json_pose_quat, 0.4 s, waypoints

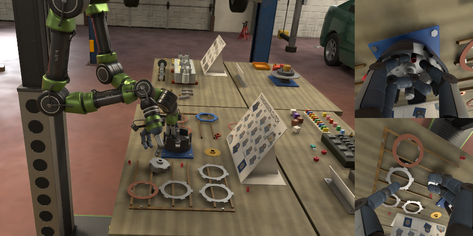R 377 -279 984, 0 0 -100, -50 86 0, 52, tips 0 -35 133, 12 34 134, -12 34 134. L 462 55 875, 7 2 -100, 32 95 5, 3, tips 0 20 147, 12 -17 146, -12 18 96. Base. Camera 419 -1490 1650, 3 92 -40, 100 -2 5
{"right": {"position": [0.377, -0.279, 0.984], "rotation": [0.002, -0.261, 0.965, 0.000], "gripper": 0.052, "thumb": [0.000, -0.035, 0.133], "index": [0.012, 0.034, 0.134], "middle": [-0.012, 0.034, 0.134]}, "left": {"position": [0.462, 0.055, 0.875], "rotation": [0.032, 0.162, 0.986, 0.018], "gripper": 0.003, "thumb": [0.000, 0.020, 0.147], "index": [0.012, -0.017, 0.146], "middle": [-0.012, 0.018, 0.096]}, "base": [0.000, 0.000, 0.000]}

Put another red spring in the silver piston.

{"right": {"position": [0.377, -0.280, 0.983], "rotation": [0.003, -0.261, 0.965, 0.001], "gripper": 0.053, "thumb": [0.000, -0.036, 0.133]}, "left": {"position": [0.462, 0.052, 0.874], "rotation": [0.030, 0.164, 0.986, 0.021], "gripper": 0.001, "thumb": [0.000, 0.021, 0.147], "index": [0.012, -0.020, 0.148], "middle": [-0.012, 0.027, 0.095]}}
